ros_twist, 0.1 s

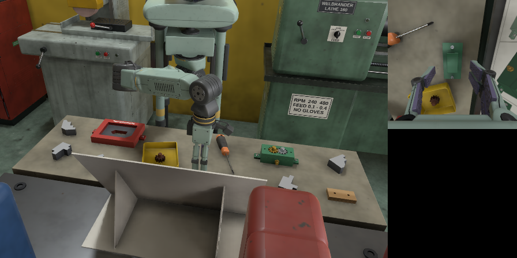R 735 48 975, 0 0 -100, 98 -18 0, 74. Base. Camera 1521 4 1594, -84 2 -54, 0 100 3

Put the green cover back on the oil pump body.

twist: {linear: {x: -0.001, y: 0.006, z: -0.100}, angular: {x: 0.00, y: 0.00, z: 0.00}}
gripper: {position: 0.074}
cmd_vel: {linear: {x: 0.000, y: 0.000}, angular: {z: 0.00}}
